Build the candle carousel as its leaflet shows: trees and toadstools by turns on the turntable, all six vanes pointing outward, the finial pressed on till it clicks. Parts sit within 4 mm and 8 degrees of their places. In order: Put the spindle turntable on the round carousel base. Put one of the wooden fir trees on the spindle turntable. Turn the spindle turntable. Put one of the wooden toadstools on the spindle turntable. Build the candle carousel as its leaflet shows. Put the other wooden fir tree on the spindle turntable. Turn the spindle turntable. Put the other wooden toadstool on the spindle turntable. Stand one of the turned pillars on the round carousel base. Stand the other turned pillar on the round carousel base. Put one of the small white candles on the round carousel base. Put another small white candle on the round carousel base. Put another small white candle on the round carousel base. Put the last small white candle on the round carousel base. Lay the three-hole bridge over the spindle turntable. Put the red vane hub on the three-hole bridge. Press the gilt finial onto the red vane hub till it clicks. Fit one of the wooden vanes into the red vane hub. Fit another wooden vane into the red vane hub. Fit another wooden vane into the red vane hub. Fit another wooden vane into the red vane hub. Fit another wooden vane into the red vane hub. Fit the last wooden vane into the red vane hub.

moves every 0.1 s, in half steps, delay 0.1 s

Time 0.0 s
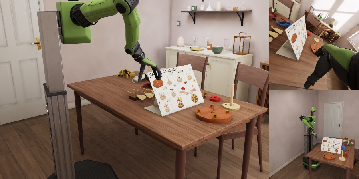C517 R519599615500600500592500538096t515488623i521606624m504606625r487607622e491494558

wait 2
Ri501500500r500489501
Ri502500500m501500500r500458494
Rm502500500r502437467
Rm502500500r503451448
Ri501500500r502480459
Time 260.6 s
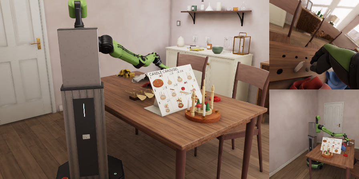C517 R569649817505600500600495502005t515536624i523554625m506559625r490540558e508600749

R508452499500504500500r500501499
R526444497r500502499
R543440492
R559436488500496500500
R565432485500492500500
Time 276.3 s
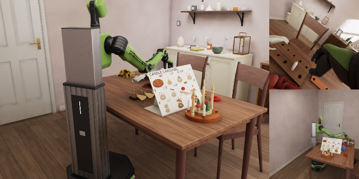C517 R574637819502600508570493571026t515526624i524567625m506567626r490541566e519608735

R497494496
hold
hold
R489504510498496500500
R476504515496492503500
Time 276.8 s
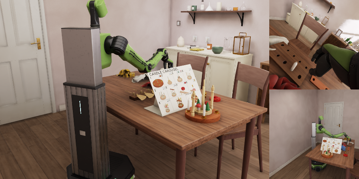C517 R574637819503600508570493571026t515526624i524567625m506567626r490541566e519608736

R467502523496488501500
R467502527496484499500
R469508528496484497500
R469512528498486498500
R475510524500490498500
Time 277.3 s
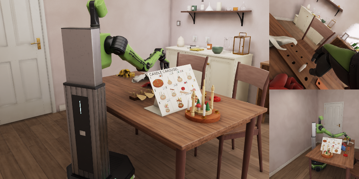C517 R566638825502600504560495580026t515526624i524567625m506567626r490541566e516607740

R480508517500492500500
R489506510
hold
hold
hold
hold
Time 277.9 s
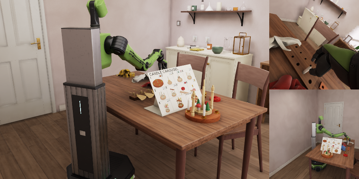C517 R562640828502600504556495582026t515526624i524567625m506567626r490541566e514606742

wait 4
R502514498
R501528496
R501538496
R500540500500498498500
R500536500
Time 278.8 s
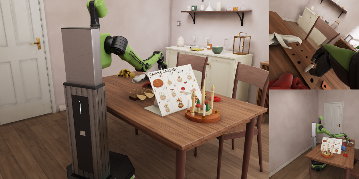C517 R562647827503600504556495583026t515526624i524567625m506567626r490541566e513607741

R498526500
R500512500
hold
R500500500
hold
Rt500504500i500497501m500495500
Rt500505500
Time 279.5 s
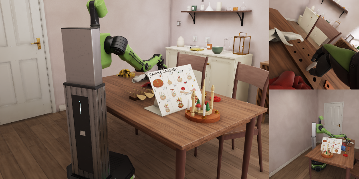C517 R562651827503600504556495583026t515526624i524567625m506567626r490541566e513608740

Rt500505500i500495500m501494500
Rt500504500i500493500m501494500
Rt500504500i500494500m500494500
Rt500504500i500494500m500494500
Rt500504500i500493499m500494499
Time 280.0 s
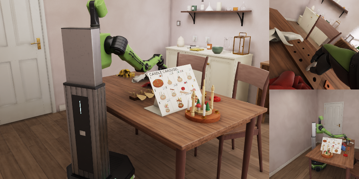C517 R562651827503600504556495583011t515533624i524559626m507558626r490541566e513608740

Rt500501499i500496499m500498499
Rt501506498m500498499r500500499
Rt501511496i499497498m499497498r500500497
Rt502513496i498495498m499496498
Ri498494498r500500497
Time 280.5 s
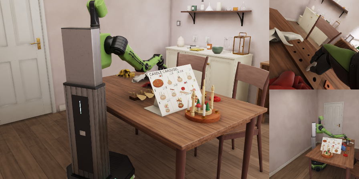C517 R562651827503600504556495583005t515535624i524557626m506555625r490541564e513608740

Ri498493498m500496498r500500497
Rt501510497r500500497
Rr500500497
R500498500
R500488500r500501497
